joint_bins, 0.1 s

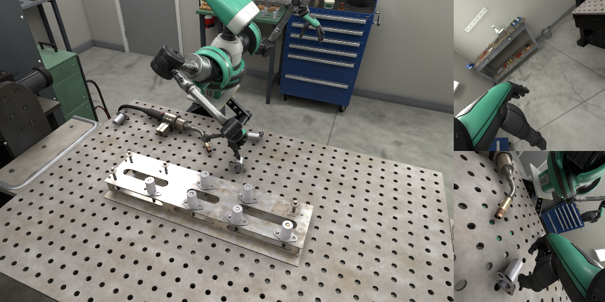R joints 29 124 -50 109 -25 75 32, 290 -440 67, 24 11 -96, -45 89 -1, 33, tips 16 14 124, 15 80 126, 6 44 74, -9 41 66, -21 39 59. L joints 19 56 46 120 69 -115 4, 368 468 230, 0 0 -100, -100 0 0, 96, tips 15 12 123, 21 -106 124, 4 -106 125, -13 -107 122, -28 -104 102. Torso joints 214. Base. Camera 644 -1380 916, -30 70 -64, 92 39 0

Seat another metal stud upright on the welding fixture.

119 126 139 125 124 134 139 86 128 128 128 128 128 128 128 128 128 128 128 128 128 128 128 128 128 128 128 128 128 128 255 128 128 128 128 128 128 128 128 128 128 128 128 128 128 128 128 128 128 128
